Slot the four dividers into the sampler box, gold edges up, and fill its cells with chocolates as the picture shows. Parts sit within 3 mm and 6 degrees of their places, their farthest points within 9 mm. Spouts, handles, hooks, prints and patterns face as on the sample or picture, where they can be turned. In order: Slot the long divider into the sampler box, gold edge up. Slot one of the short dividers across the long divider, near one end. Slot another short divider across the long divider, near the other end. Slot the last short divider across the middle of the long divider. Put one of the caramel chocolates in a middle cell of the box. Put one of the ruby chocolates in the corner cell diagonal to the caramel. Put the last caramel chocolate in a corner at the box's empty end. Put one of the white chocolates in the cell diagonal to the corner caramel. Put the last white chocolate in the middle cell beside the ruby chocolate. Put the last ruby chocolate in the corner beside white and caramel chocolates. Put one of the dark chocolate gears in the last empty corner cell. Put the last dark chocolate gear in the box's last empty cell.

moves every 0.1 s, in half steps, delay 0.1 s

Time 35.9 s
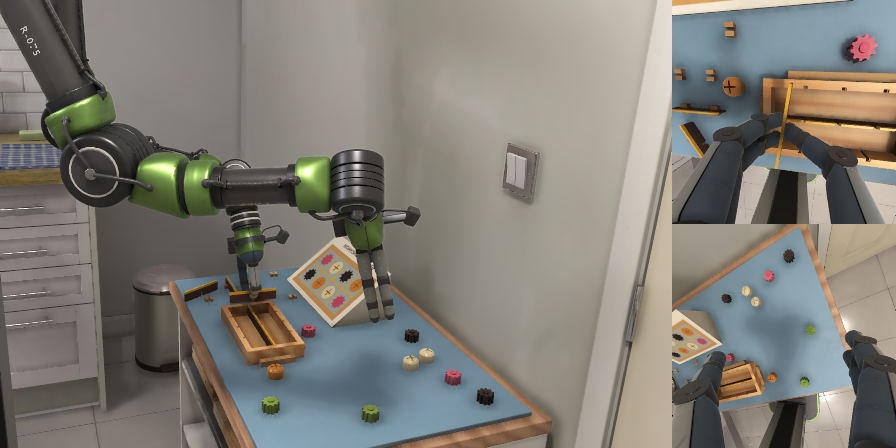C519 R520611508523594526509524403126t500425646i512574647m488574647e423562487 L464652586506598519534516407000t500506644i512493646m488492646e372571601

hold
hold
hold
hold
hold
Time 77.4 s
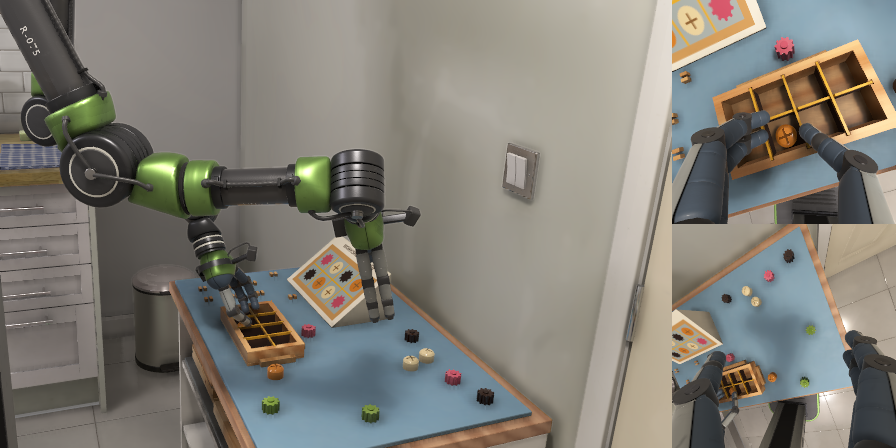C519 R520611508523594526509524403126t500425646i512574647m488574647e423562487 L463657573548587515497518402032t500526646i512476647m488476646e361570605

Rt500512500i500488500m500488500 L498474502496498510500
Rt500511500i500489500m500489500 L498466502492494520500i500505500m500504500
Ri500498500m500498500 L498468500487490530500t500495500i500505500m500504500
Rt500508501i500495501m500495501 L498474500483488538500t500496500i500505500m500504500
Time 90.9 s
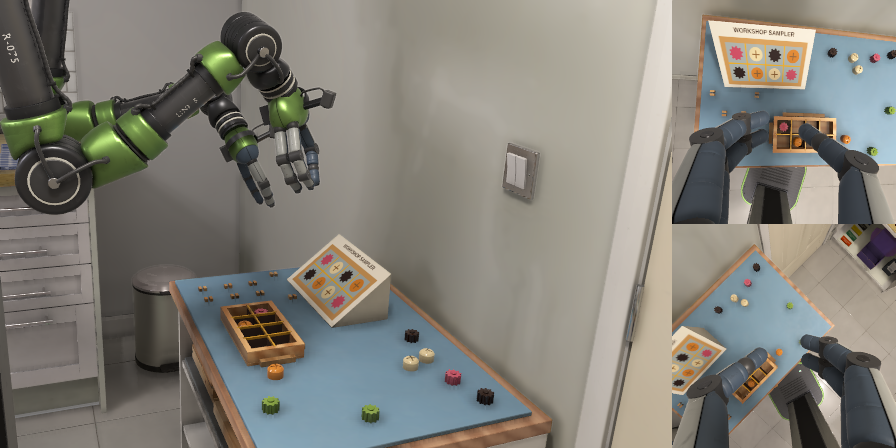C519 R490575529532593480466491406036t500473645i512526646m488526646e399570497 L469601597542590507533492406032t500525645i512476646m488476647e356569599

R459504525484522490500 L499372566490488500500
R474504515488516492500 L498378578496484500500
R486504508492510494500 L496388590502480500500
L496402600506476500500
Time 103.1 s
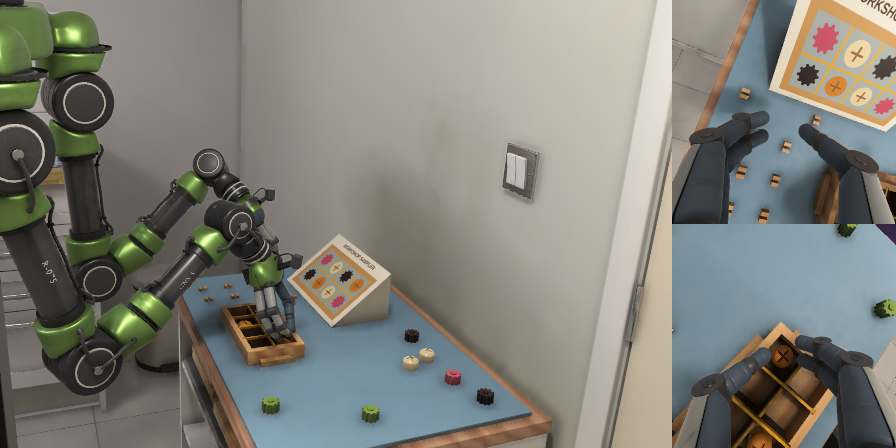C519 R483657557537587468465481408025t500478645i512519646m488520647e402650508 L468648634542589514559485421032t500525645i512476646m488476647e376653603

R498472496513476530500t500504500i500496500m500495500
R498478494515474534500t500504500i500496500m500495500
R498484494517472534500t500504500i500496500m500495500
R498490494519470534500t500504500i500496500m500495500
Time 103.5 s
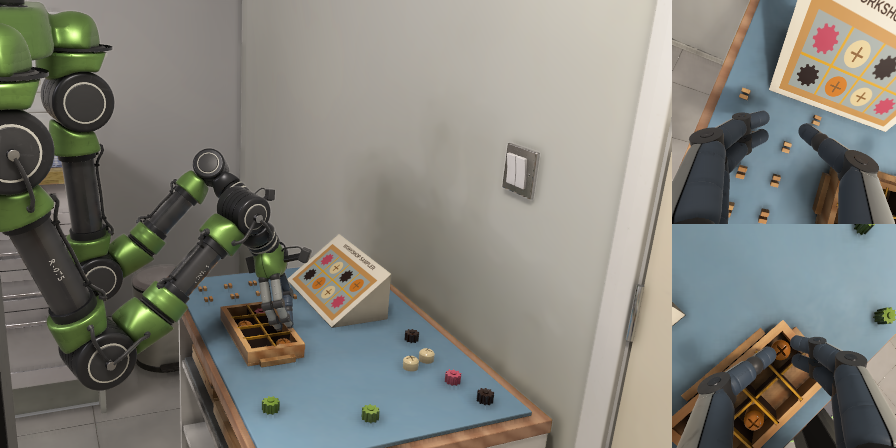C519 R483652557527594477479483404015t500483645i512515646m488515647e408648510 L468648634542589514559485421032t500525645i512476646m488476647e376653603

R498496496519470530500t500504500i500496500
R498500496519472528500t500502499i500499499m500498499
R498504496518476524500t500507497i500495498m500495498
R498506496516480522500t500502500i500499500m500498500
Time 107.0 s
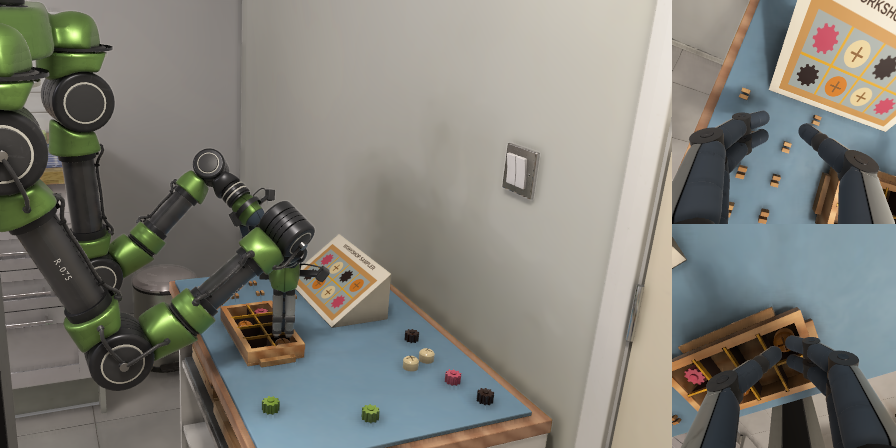C519 R481656557501600500509500400004t500489646i512510647m488509646e417646507 L468648634542589514559485421032t500525645i512476646m488476647e376653603

R482468498
R484478498
hold
hold
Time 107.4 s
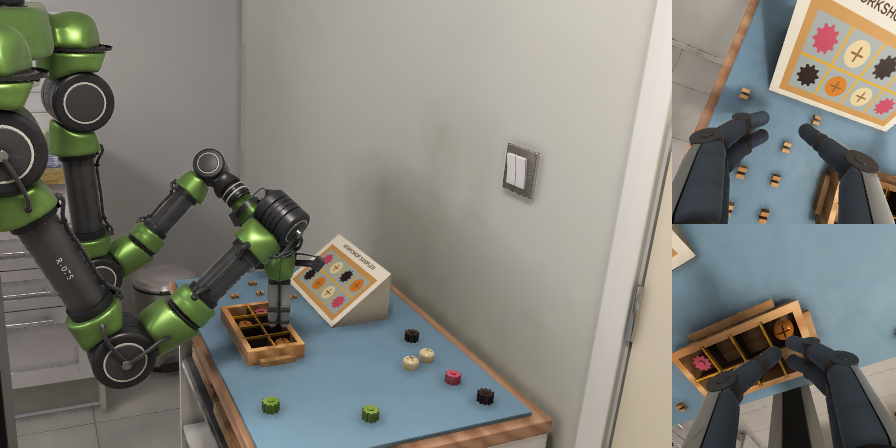C519 R479651556501600500509499400004t500489646i512510647m488509646e417645508 L468648634542589514559485421032t500525645i512476646m488476647e376653603

hold
hold
R512500498500498494500t500492500i500508500m500509500
R530500495500496486500t500484500i500516500m500517500
R560502489498492478500m500515500
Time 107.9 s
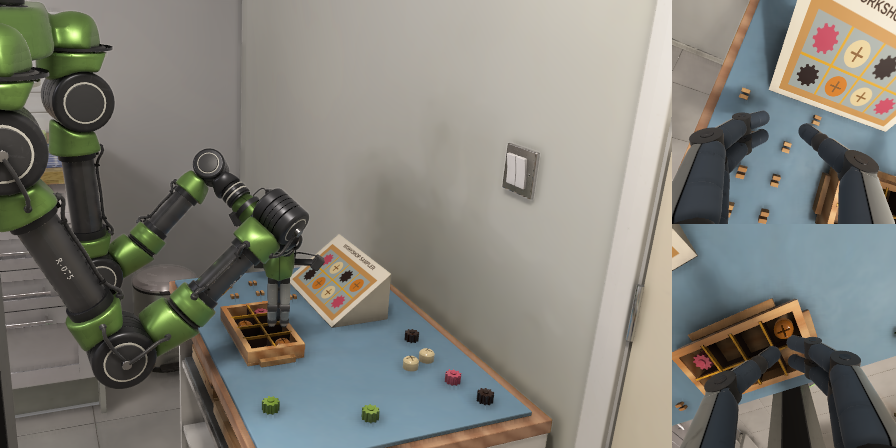C519 R480651556502600500510499400012t500485646i512514647m488514646e417645508 L468648634542589514559485421032t500525645i512476646m488476647e376653603

R588504484499490472500
R612506480497490470500
R626508481497490470500
R632508479497492470500
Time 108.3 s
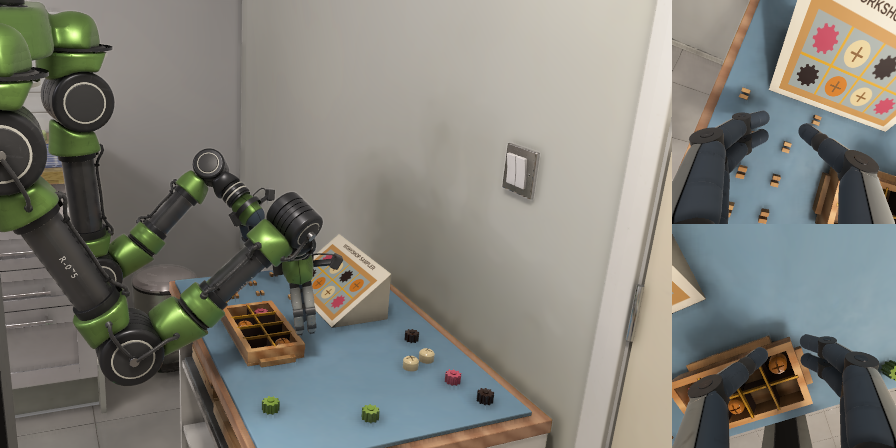C519 R494652554516599499515497401035t500473646i512526647m488526647e421644508 L468648634542589514559485421032t500525645i512476646m488476647e376653603

R634510479497492472500
R634510479497492472500
R632512479497492472500
R628512479495492472500
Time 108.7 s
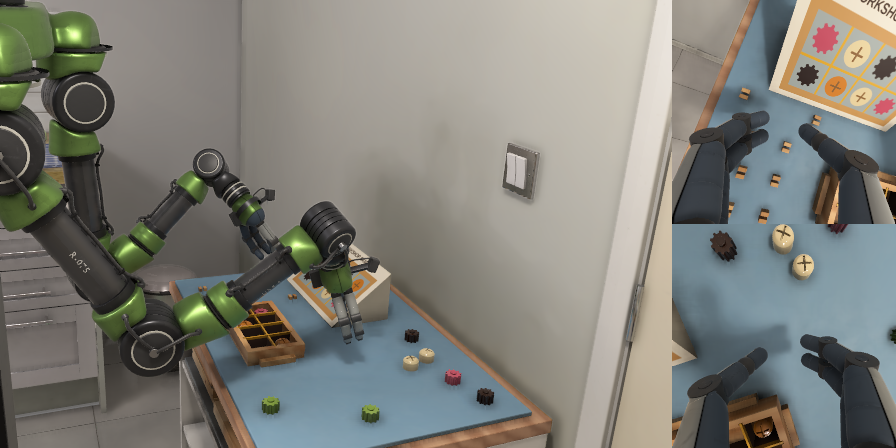C519 R519654551532595498519492402036t500473646i512526647m488526647e432638509 L468648634542589514559485421032t500525645i512476646m488476647e376653603

R620512480495492472500
R606512482495490474500
R588512484495492474500
R564512489496492478500
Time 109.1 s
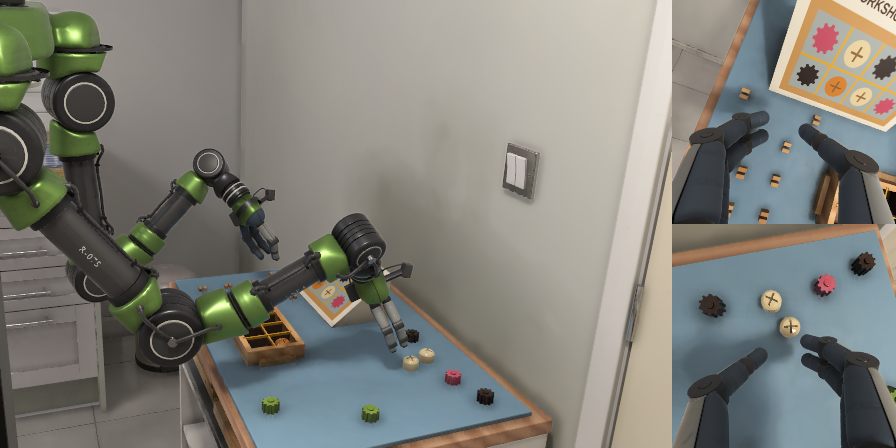C519 R536656549544590497522487403036t500473646i512526647m488526647e437635509 L468648634542589514559485421032t500525645i512476646m488476647e376653603

R544508493496494482500
R524506494498496488500
R510502496
hold
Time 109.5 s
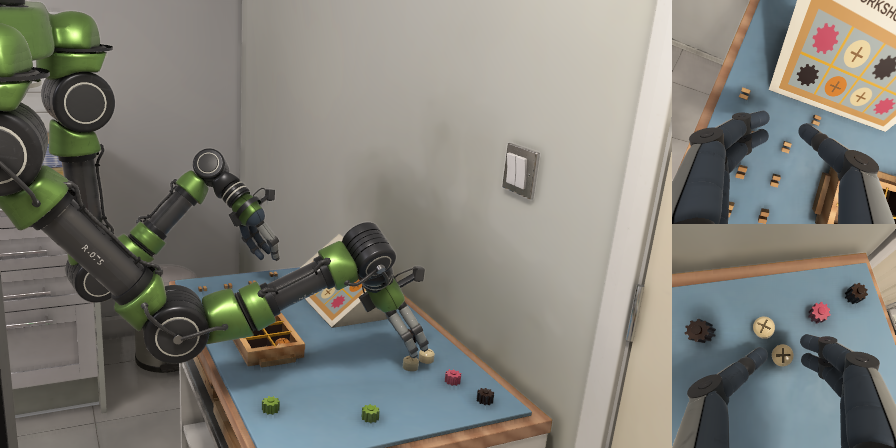C519 R544658548552585497523483404036t500473646i512526647m488526647e440633508 L468648634542589514559485421032t500525645i512476646m488476647e376653603

hold
hold
R498514500500498498500
R498528500500494498500
R498536500
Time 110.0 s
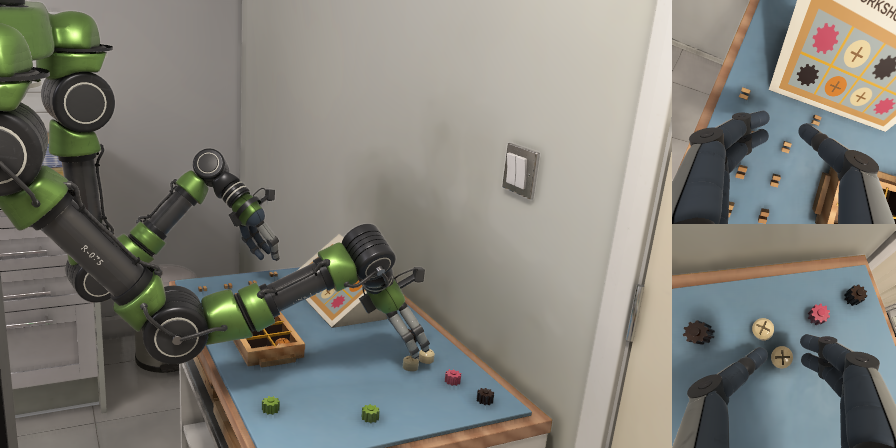C519 R544658548553585498523483404036t500473646i512526647m488526647e439633508 L468648634542589514559485421032t500525645i512476646m488476647e376653603

R498534498t500505500i500495500m500496500
R498524498i500494500m500495500
R498514498t500506500i500494500m500495500
Rt500504500i500496500m500495500
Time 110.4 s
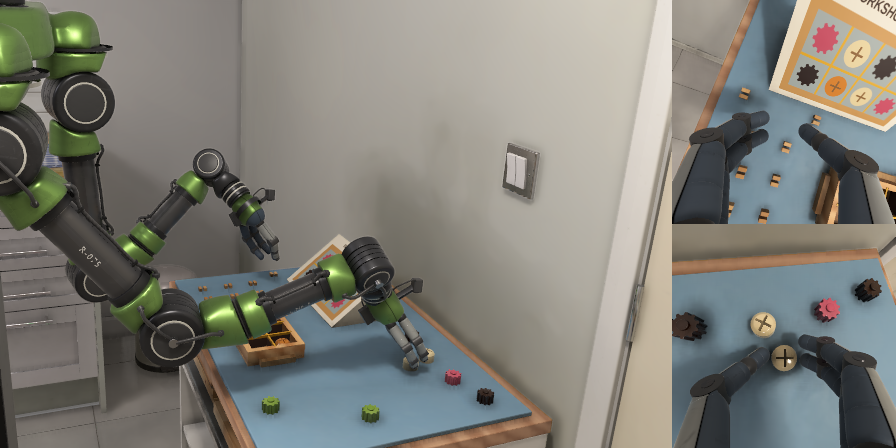C519 R544664548553585499526482405029t500476646i512523647m488523647e438634507 L468648634542589514559485421032t500525645i512476646m488476647e376653603

Rt500505499i500496499
R498500500t500509497i500493498m500493498
Rt500512495i500492497m500491497
Rt500508497i500495498m500492497
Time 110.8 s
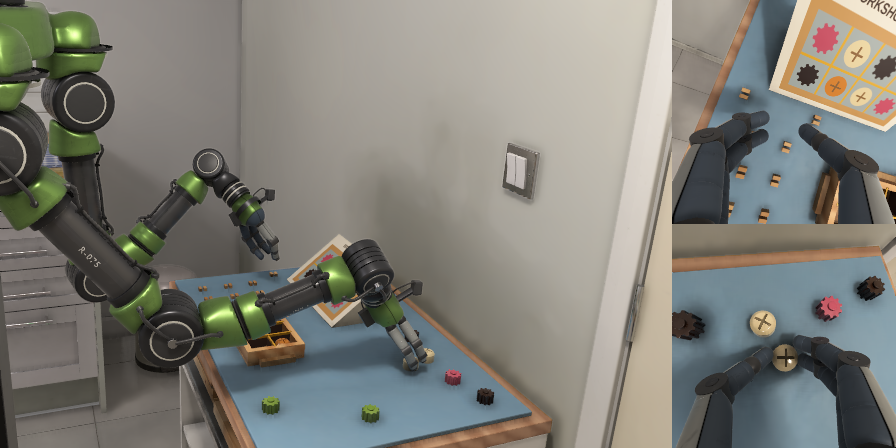C519 R544664548553585499526482405021t500481645i512517646m488521647e438634507 L468648634542589514559485421032t500525645i512476646m488476647e376653603

Rt500506499m500492498
R494488500502498502500t500503500i500501501m500493498
R488470500
R466454505504496504500t500502500i500502501m500494499
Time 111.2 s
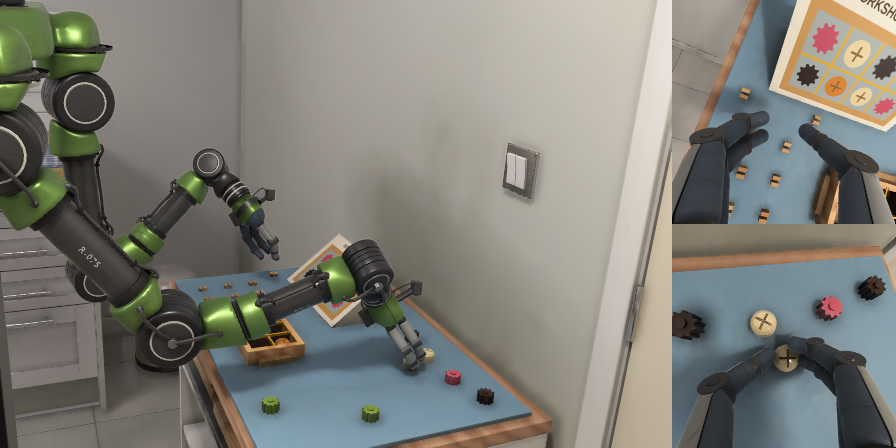C519 R544664548553585499526483405017t500483645i512513645m488522647e438634507 L468648634542589514559485421032t500525645i512476646m488476647e376653603

R434448513506492506500t500501500i500502501m500495499
R400454520508490508500t500501500i500502501m500496499
R378464524510490510500t500500499i500502501
R365474527508490508500i500502500m500497499
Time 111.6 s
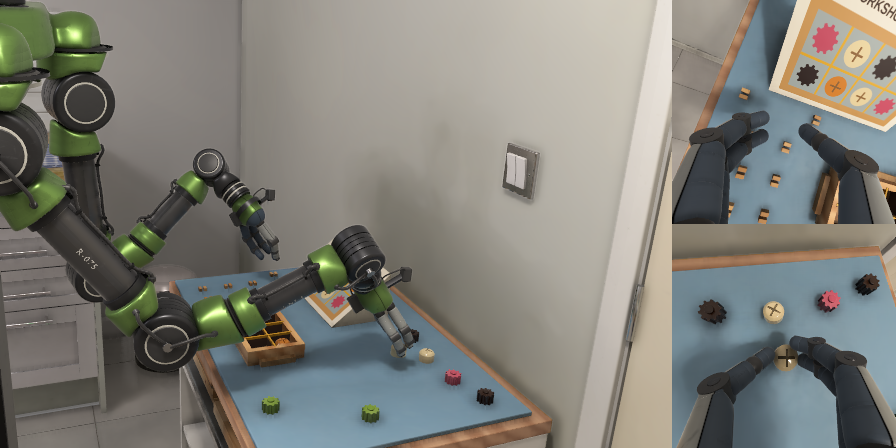C519 R535657549551586503529486405019t500481646i512515646m488521647e435637507 L468648634542589514559485421032t500525645i512476646m488476647e376653603

R359480529508490508500
R357486529t500501500m500497499
R355490529504492504500t500504499i500499499m500495498
R355494529t500507498i500496499m500493498
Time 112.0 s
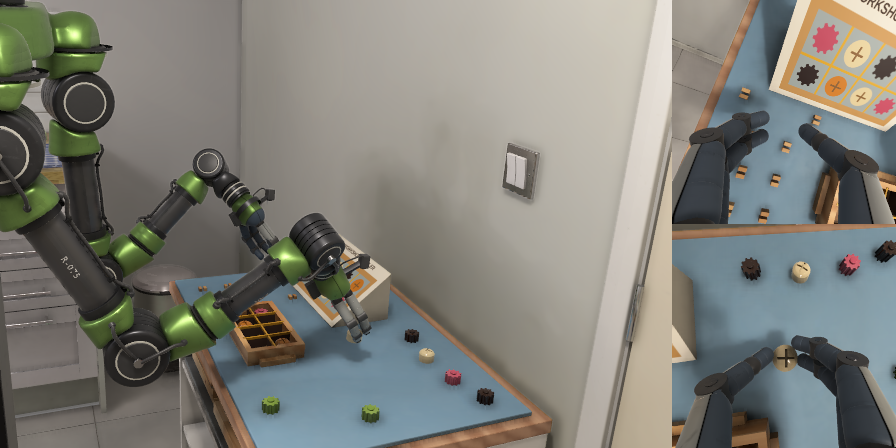C519 R514654554547588509535491407021t500480645i512517646m488521647e422644506 L468648634542589514559485421032t500525645i512476646m488476647e376653603

R355496531500494500500
R357500531496494496500
R363502529492496494500t500504499
R373504525490496492500t500503499i500501500m500494498
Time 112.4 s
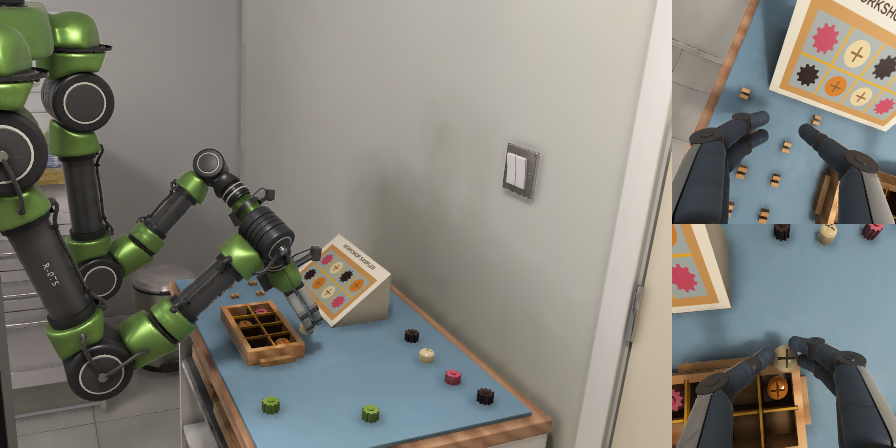C519 R491653559547588511538491408018t500482645i512513645m488521647e407649503 L468648634542589514559485421032t500525645i512476646m488476647e376653603

R390506522490498492500t500502500i500502501m500495499
R412506518490498490500t500501500i500503501m500496499
R432506515490498490500
R454506509t500501500
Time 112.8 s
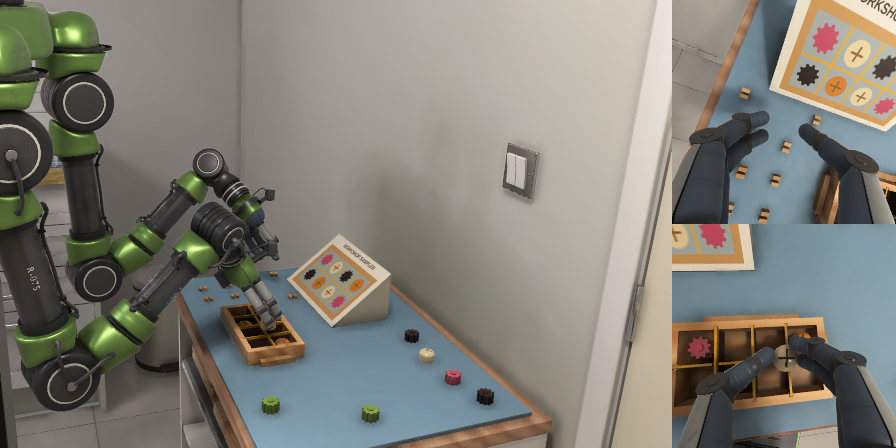C519 R473654563551586507538484409019t500481645i512514646m488521647e395652500 L468648634542589514559485421032t500525645i512476646m488476647e376653603

R472504503496498496500i500502500m500497499
hold
hold
hold
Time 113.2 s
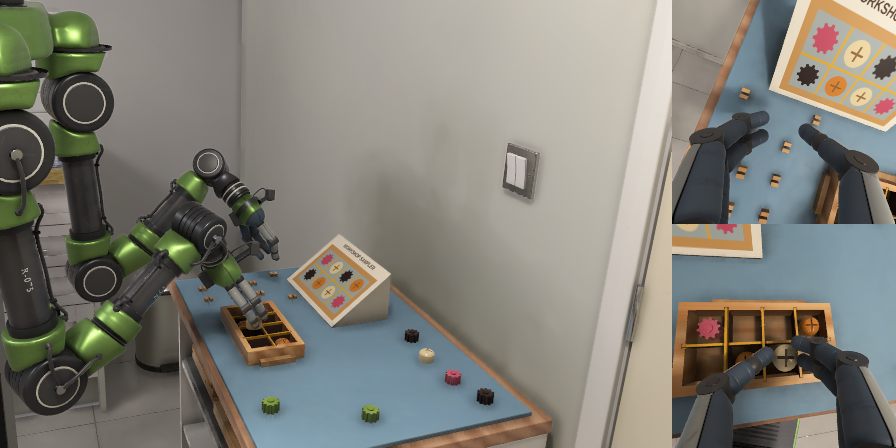C519 R467655564554584505539480410021t500480646i512517646m488521647e391653498 L468648634542589514559485421032t500525645i512476646m488476647e376653603

Rt500502499i500499500m500496499
R498500500t500503499
R498506500
R498510500498498502500i500499500m500495499
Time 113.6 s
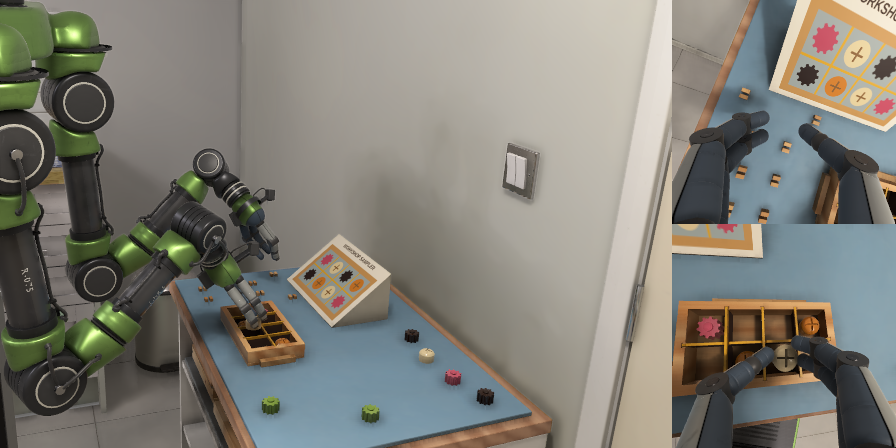C519 R467655564554584505539480410021t500480645i512516646m488521647e391653497 L468648634542589514559485421032t500525645i512476646m488476647e376653603

R498514500
R498512500
R498508500m500496499
R498504498t500502499m500497499
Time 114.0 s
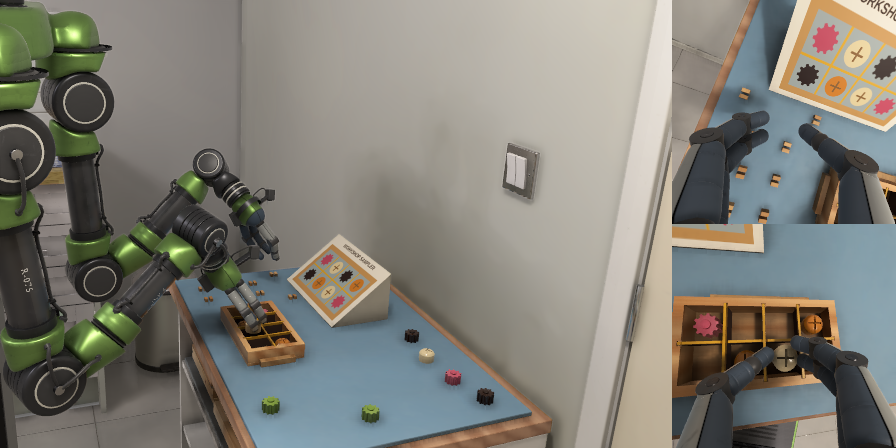C519 R467657564553585504540480411020t500480645i512516646m488521647e390653497 L468648634542589514559485421032t500525645i512476646m488476647e376653603

Rt500501500m500499500
Rt500499500i500501500m500501500
Rt500498500i500503500m500502500
Rt500496500i500504500m500503500
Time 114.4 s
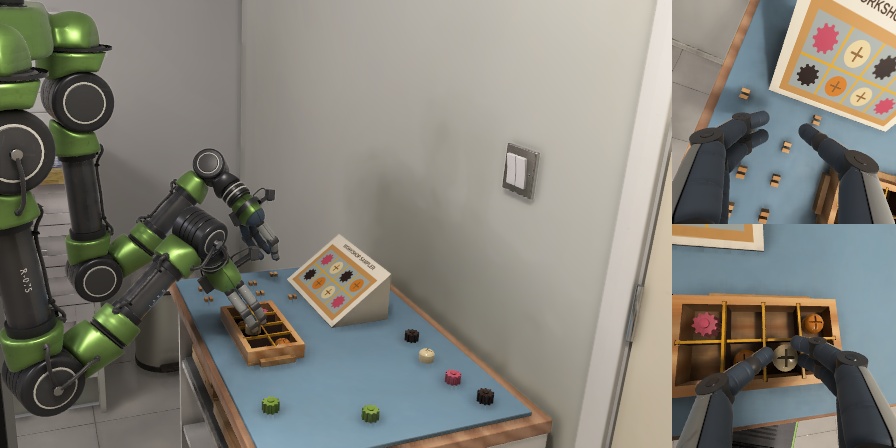C519 R467657564553585504540480411022t500480646i512516646m488522647e390653497 L468648634542589514559485421032t500525645i512476646m488476647e376653603

Rt500496500i500504500m500504500
Ri500505500m500502500
Rt500498500m500500499
Rt500498500i500502500m500499500
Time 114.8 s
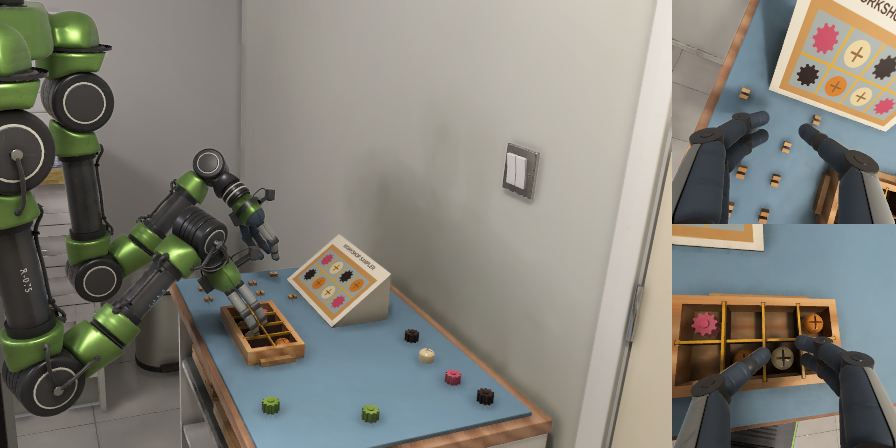C519 R467657564553585504540480411030t500476645i512521646m488525647e390653497 L468648634542589514559485421032t500525645i512476646m488476647e376653603

hold
Ri500501500
Ri500501501
hold
Ri500501501
Rt500501500
R506494498502498500500t500498500i500502500m500502500
R522482496506496504500i500502500
R552478493508492508500
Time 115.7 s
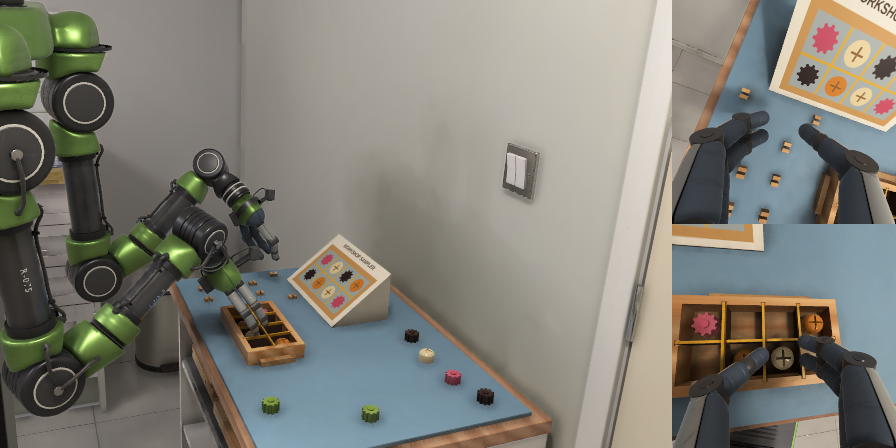C519 R467657564553585505540480411033t500474645i512524647m488525647e390653497 L468648634542589514559485421032t500525645i512476646m488476647e376653603

R586480490510488512500
R618486484510488512500
R638492483508488510500
R646494481506490506500
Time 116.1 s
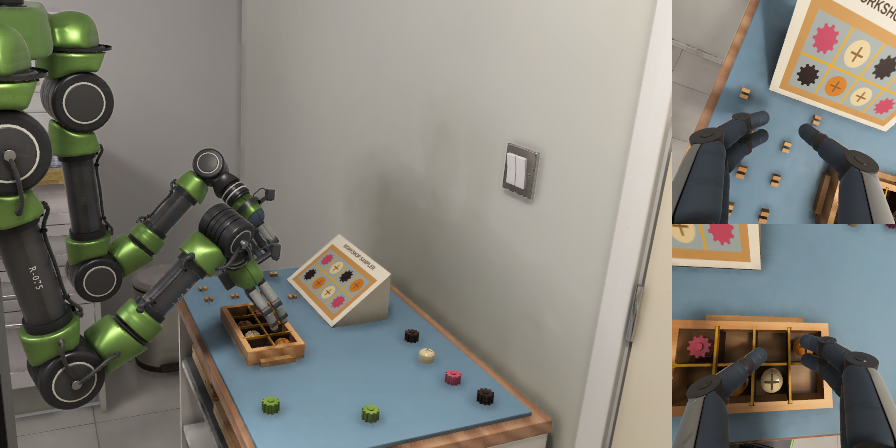C519 R478655563548587511546486412036t500472646i512525647m488526647e400651502 L468648634542589514559485421032t500525645i512476646m488476647e376653603

R648498481502492502500
R648498481500492500500
R648500481498494498500
R648502483496494496500
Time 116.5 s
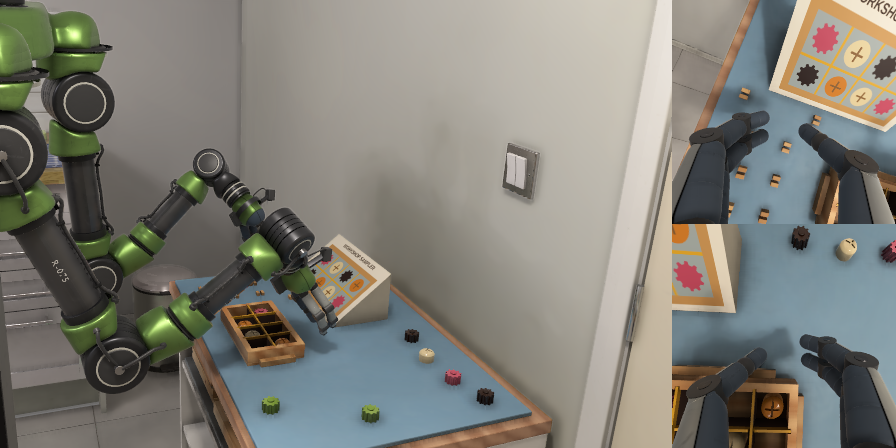C519 R502655561544588515550490414036t500472646i512526647m488526647e418646506 L468648634542589514559485421032t500525645i512476646m488476647e376653603

R648504483496494494500
R646506483496494494500
R642506483496494492500
R630508483496494492500
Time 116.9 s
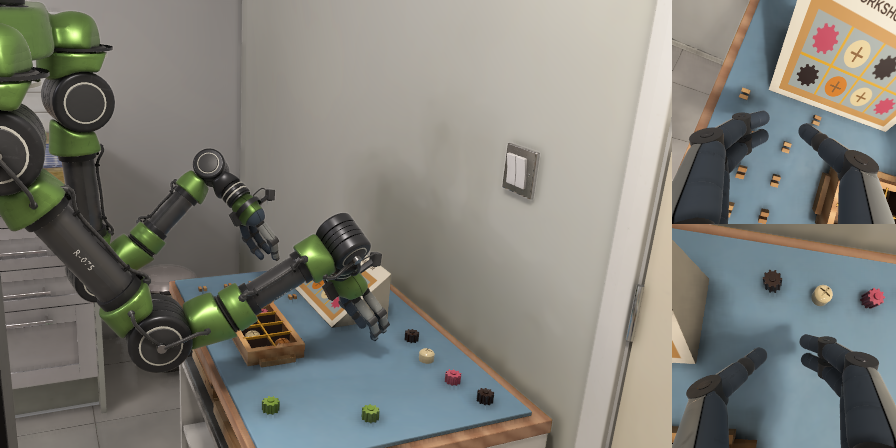C519 R526655558545588515553487416036t500472646i512526647m488526647e435636509 L468648634542589514559485421032t500525645i512476646m488476647e376653603

R614508484498494490500
R592508488500494492500
R570508491500494492500
R546506493
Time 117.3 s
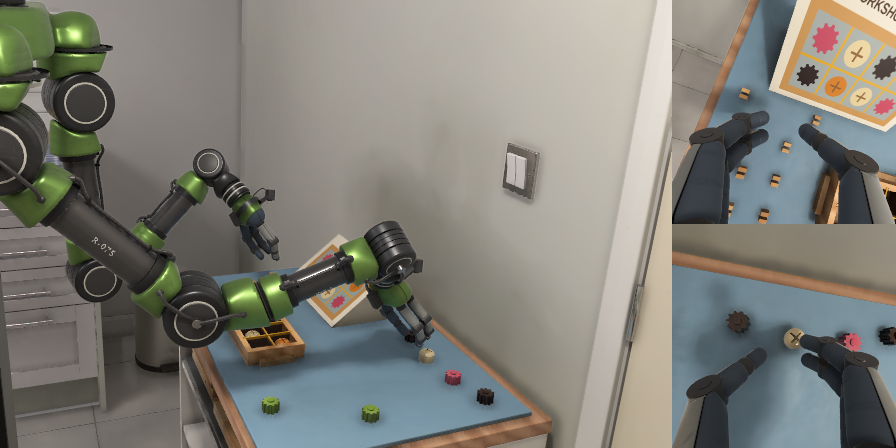C519 R546657556548586516556484419036t500472646i512526647m488526647e448625510 L468648634542589514559485421032t500525645i512476646m488476647e376653603

R524502496500496496500
hold
R502498498
hold
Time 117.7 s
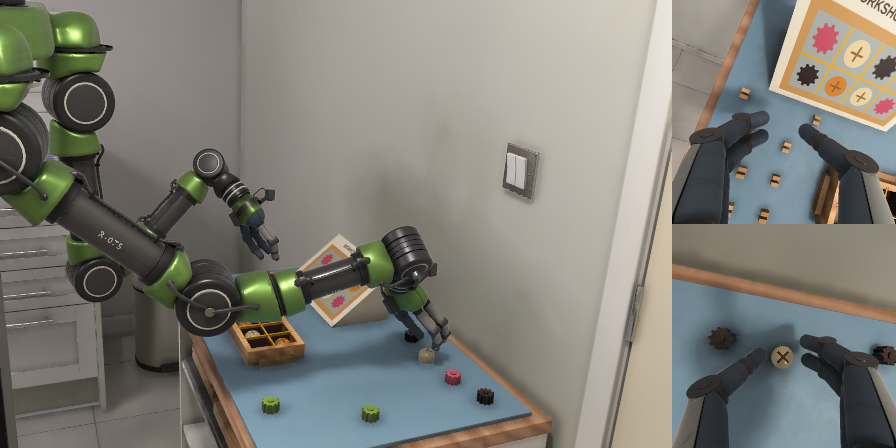C519 R552658556549585517557483420036t500472646i512526647m488526647e452621510 L468648634542589514559485421032t500525645i512476646m488476647e376653603

hold
R498514500
R496528500502498498500
R496536500
R496534498t500504500i500495500m500495500
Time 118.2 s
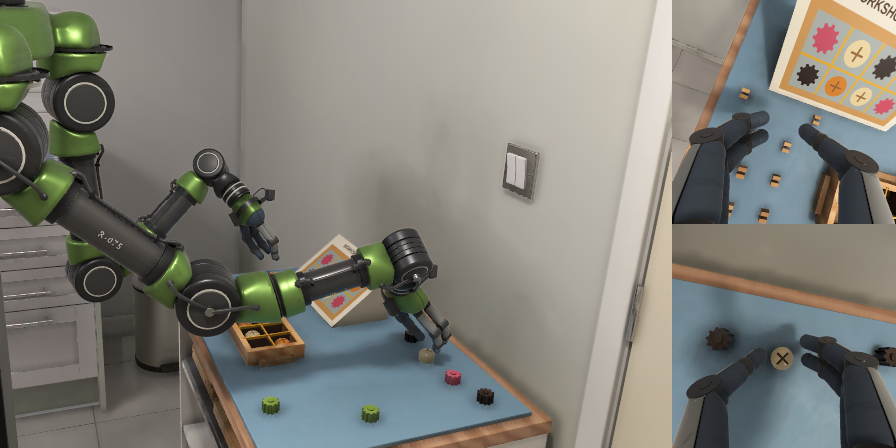C519 R552660556550585518558483420036t500472646i512526647m488526647e452621510 L468648634542589514559485421032t500525645i512476646m488476647e376653603

R498522498t500505500i500494500m500494500
R498514498t500505500i500494500m500494500
Rt500505500m500496500
Rt500505499i500496499m500496499
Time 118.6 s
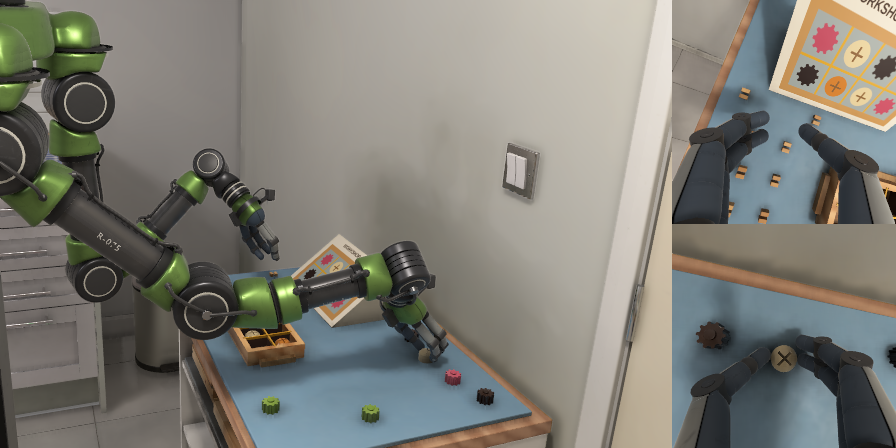C519 R552664556550585518558483420027t500477645i512520647m488521647e451622509 L468648634542589514559485421032t500525645i512476646m488476647e376653603

Rt500509497i500493497m500492497
Rt500512495i500491496m500489496
Rt500509497i500494498m500490497
Rm500489497
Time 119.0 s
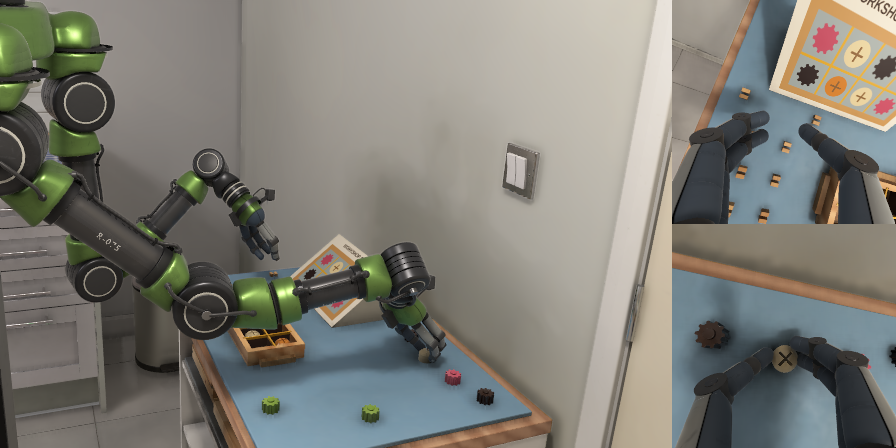C519 R552665556550585518558483420019t500481644i512513644m488520647e451622509 L468648634542589514559485421032t500525645i512476646m488476647e376653603

R496490500500502500500t500506499
R494474500500504502500t500505499i500501501m500490497
R480460506500514504500t500504499m500492498
R460456511500526506500t500502499i500502501m500494498
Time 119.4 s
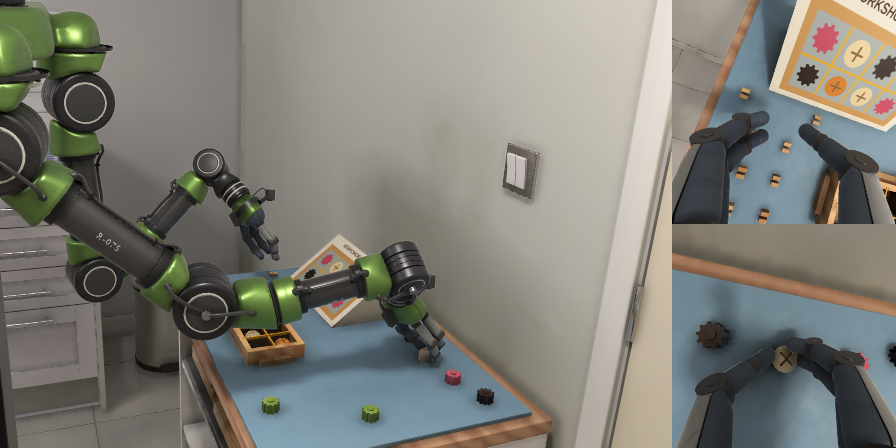C519 R552664556550585518557483420016t500482644i512511644m488520647e451623509 L468648634542589514559485421032t500525645i512476646m488476647e376653603

R430460523498536508500t500501500i500503501
R401464532498544508500t500501500i500503501m500495499
R381470538498546508500t500501500i500503501
R367476541498546506500
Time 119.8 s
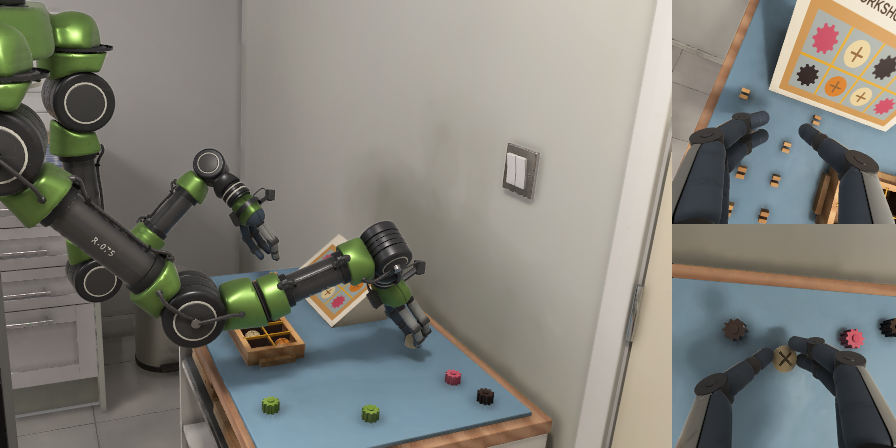C519 R543657558549587509544484412019t500480645i512514645m488520647e444628511 L468648634542589514559485421032t500525645i512476646m488476647e376653603

R361482543498544504500m500494498
R357486543498542502500
R357490543498540502500m500495499
R357492543498540500500t500503499
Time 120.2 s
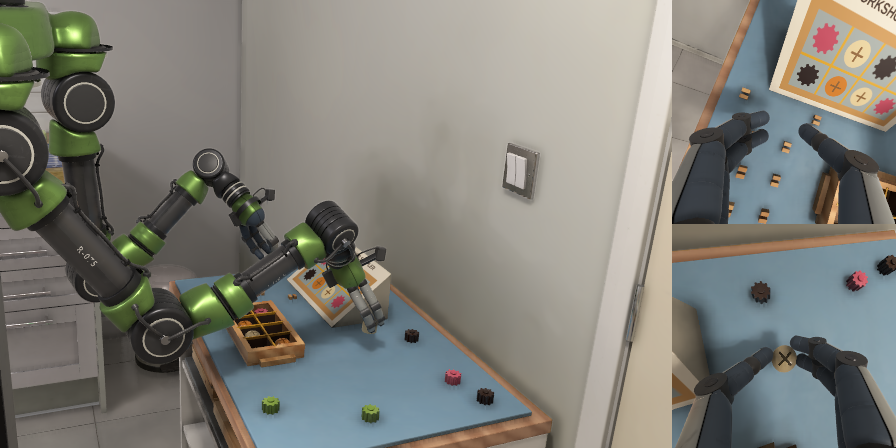C519 R522654565547588496521484404020t500479645i512515646m488519647e429638514 L468648634542589514559485421032t500525645i512476646m488476647e376653603

R357496543498540500500i500499500
R357498543498542498500
R361502541498544496500
R367504539496544494500
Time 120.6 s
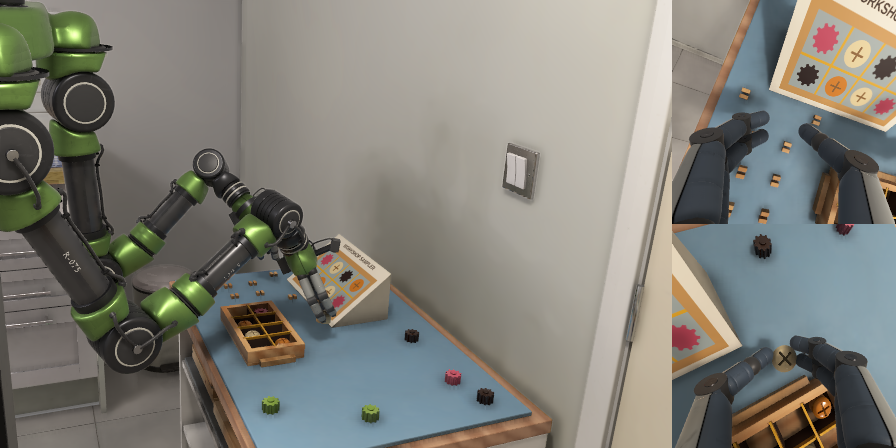C519 R499653572545588484500483402020t500480645i512515646m488520647e415644516 L468648634542589514559485421032t500525645i512476646m488476647e376653603

R385504534496542494500t500502500i500501500m500496499
R407504528496538494500
R432506521498532494500t500501500
R454506513498526494500
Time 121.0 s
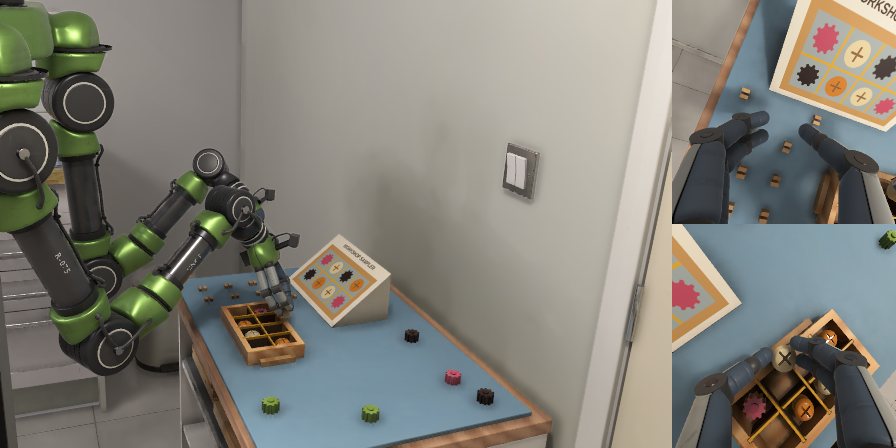C519 R480654577543586472476481405021t500479645i512515646m488520647e405647518 L468648634542589514559485421032t500525645i512476646m488476647e376653603

R472504507498518496500i500501501m500497499
hold
Ri500501500
Rt500501500
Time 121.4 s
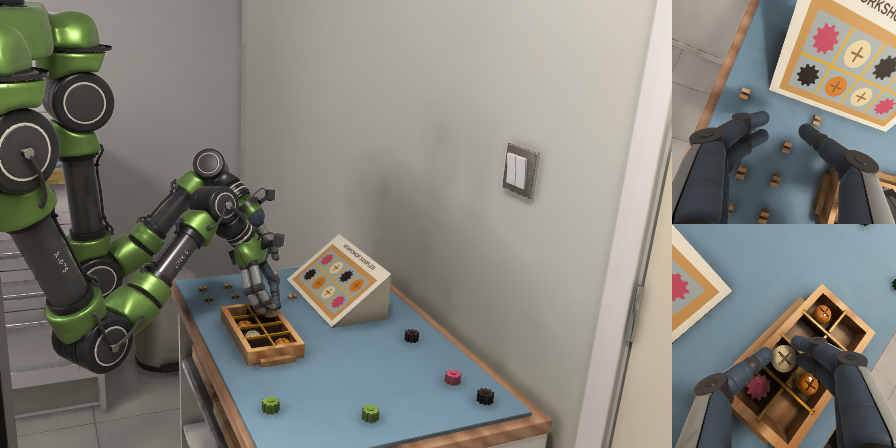C519 R474655579542584466464481409022t500479646i512516647m488520647e403647519 L468648634542589514559485421032t500525645i512476646m488476647e376653603

hold
hold
R496504496t500502499
R494510496500502500500
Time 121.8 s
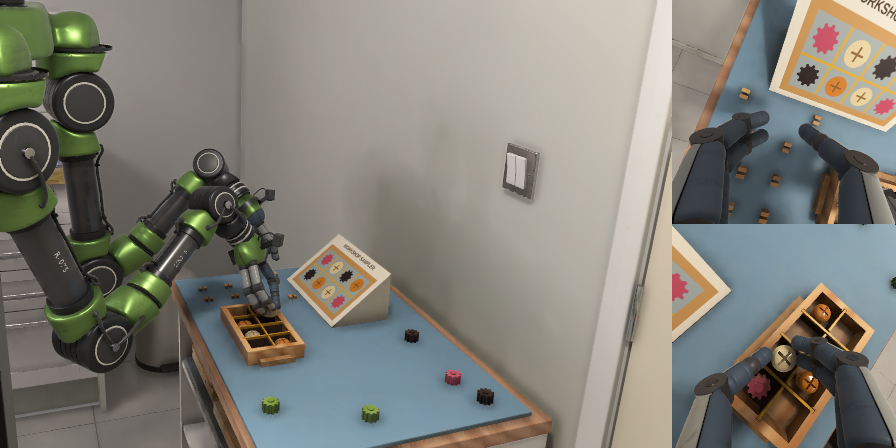C519 R474655579541584466464481409022t500479646i512516646m488520647e403647519 L468648634542589514559485421032t500525645i512476646m488476647e376653603

R494514496
R496514496t500503499i500499500m500496499
R498510496t500504499i500498500m500495499
Rm500496499
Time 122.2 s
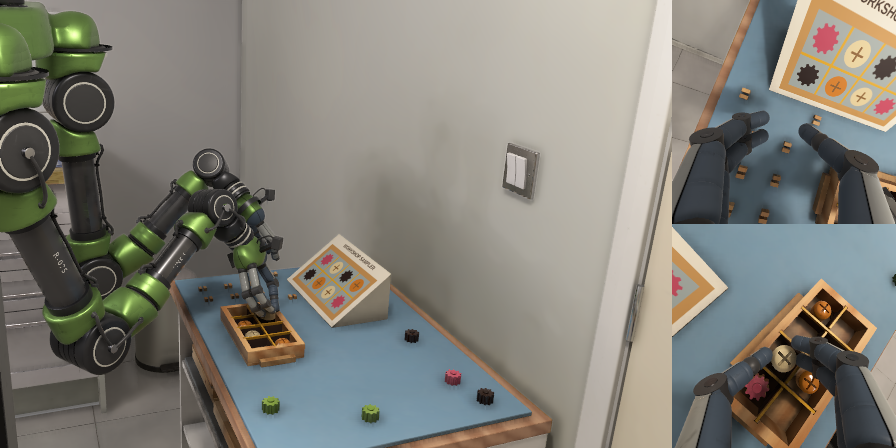C519 R473657579541584465463480409022t500479645i512516646m488520647e402647519 L468648634542589514559485421032t500525645i512476646m488476647e376653603

R498502498t500501500i500500499m500499500
Rt500499500i500502500m500501500
Rt500497500i500504500m500502500
Rt500496500i500505501m500503500
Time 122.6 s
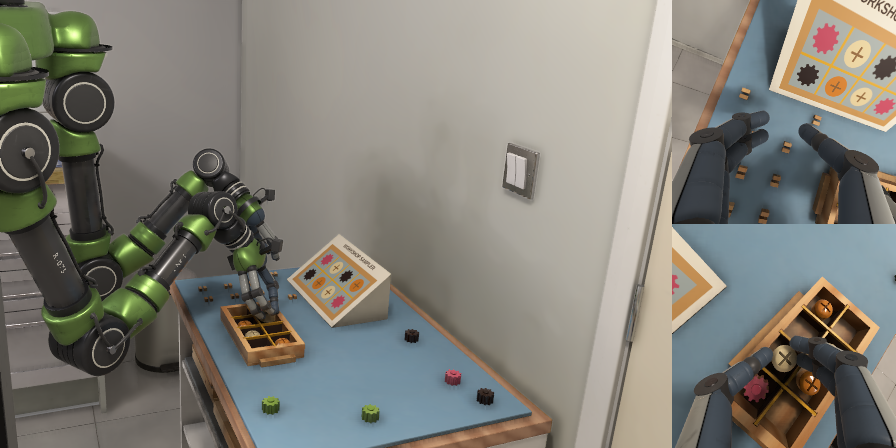C519 R473658579541584465463480409022t500479645i512516646m488521647e402647518 L468648634542589514559485421032t500525645i512476646m488476647e376653603

Rt500496500m500503500
Rt500498500i500505500
Rt500498500
hold
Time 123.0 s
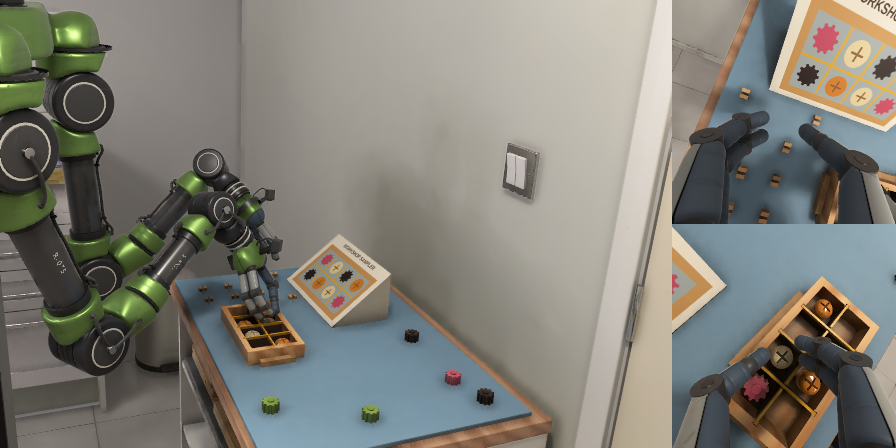C519 R473658579541584465463480409029t500476645i512521646m488524647e402647518 L468648634542589514559485421032t500525645i512476646m488476647e376653603

Ri500501500
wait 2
R508488492502496500500t500496500i500503500m500502499
R524480484502492500500
R553476471502484502500t500496501
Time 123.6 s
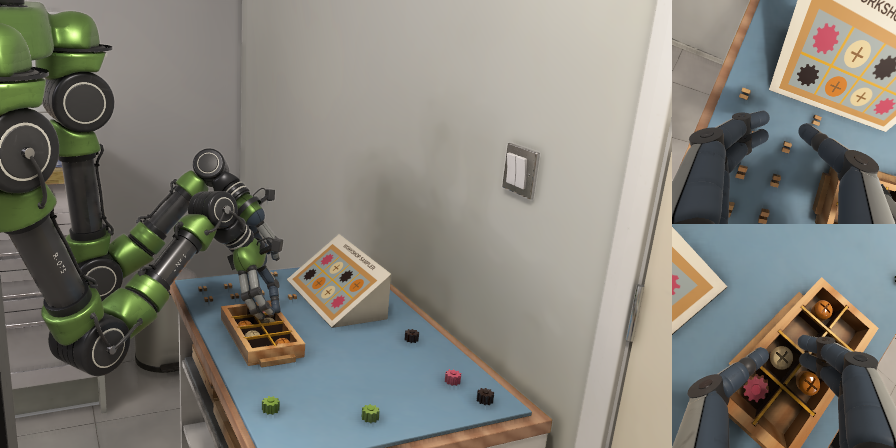C519 R474657578541584466464481409034t500473645i512524646m488525647e402647518 L468648634542589514559485421032t500525645i512476646m488476647e376653603

R579482458502480502500t500500501
R601488446502478502500t500501500
R615492440502480500500
R621494436502480500500
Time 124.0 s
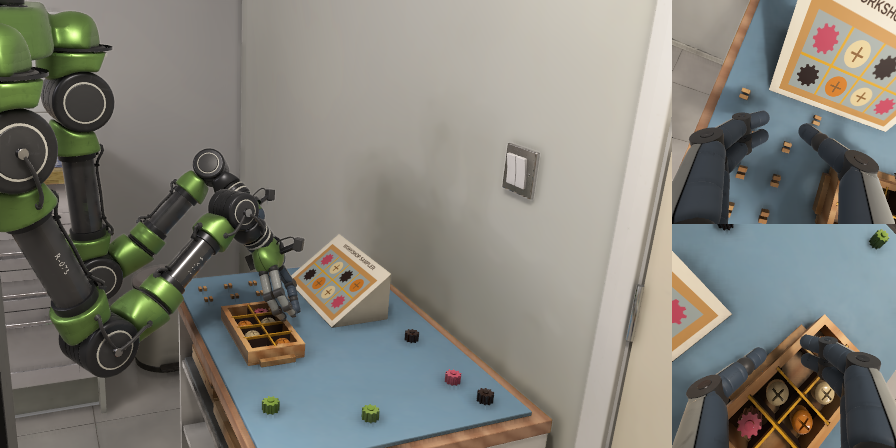C519 R487655572543585471474481405036t500472646i512526646m488526646e406647517 L468648634542589514559485421032t500525645i512476646m488476647e376653603

R621496436502482500500
R621498434502482500500
R623498436502484500500
R623500436502484498500
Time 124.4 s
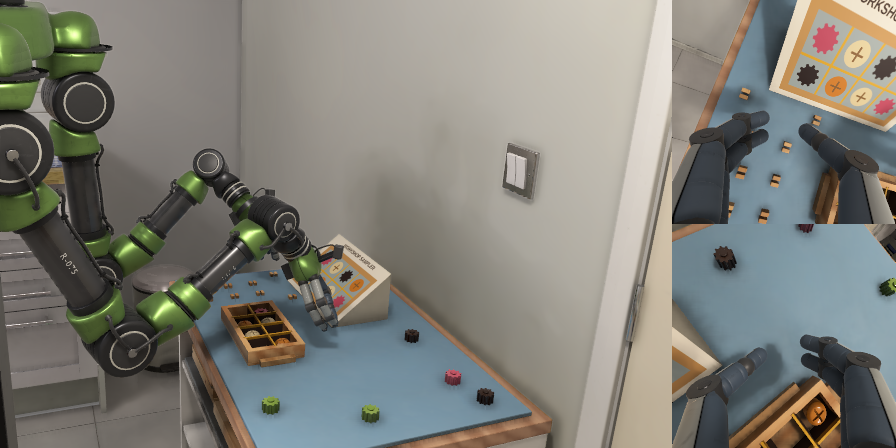C519 R507654563546586476484482403036t500473645i512526646m488526646e415645515 L468648634542589514559485421032t500525645i512476646m488476647e376653603

R623500436502484498500
R621500436502482498500
R621502434502482498500
R621502434502482498500
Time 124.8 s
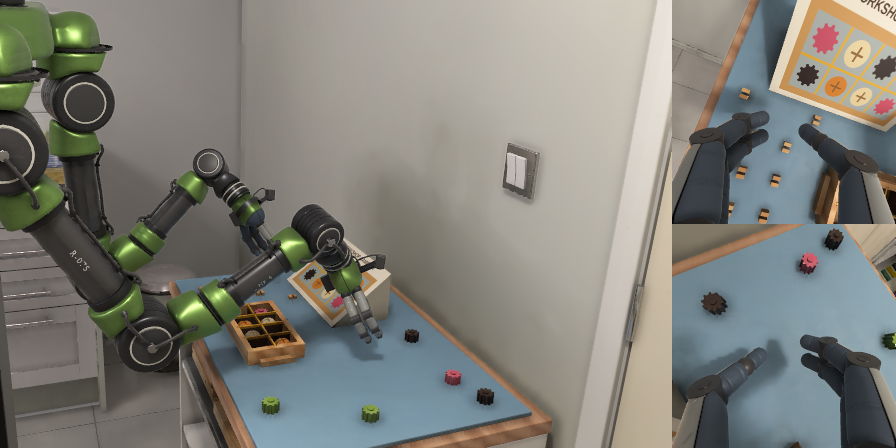C519 R527655553548586481493483402036t500472645i512526646m488526646e426640513 L468648634542589514559485421032t500525645i512476646m488476647e376653603

R621504436500482498500
R617504438500482498500
R609504442500482498500
R595506448502482498500
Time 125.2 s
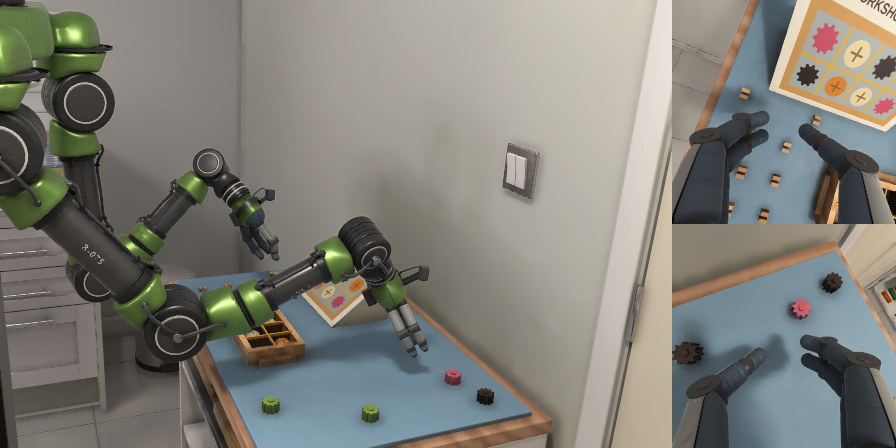C519 R547656544550586486503483402036t500472645i512526646m488526646e439633510 L468648634542589514559485421032t500525645i512476646m488476647e376653603

R581506456502484496500
R563506465500486496500
R545504475500488496500
R526502485500490498500
